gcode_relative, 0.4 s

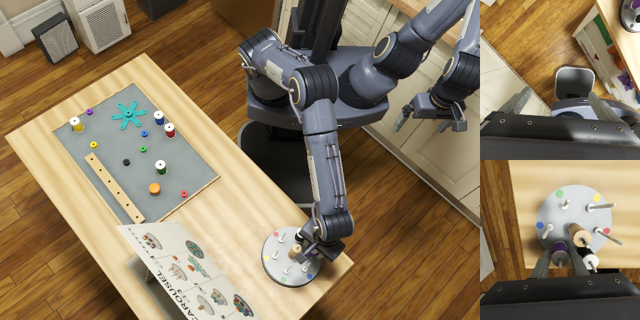R 587 -55 80, -1 0 -100, -69 -72 0, 37. L 319 206 294, 0 0 -100, 0 -100 0, 110. Base. Camera 874 -314 1185, -45 5 -89, 1 100 5

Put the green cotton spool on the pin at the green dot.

T1 G91 G1 X-0.8 Y-0.6 Z34.0
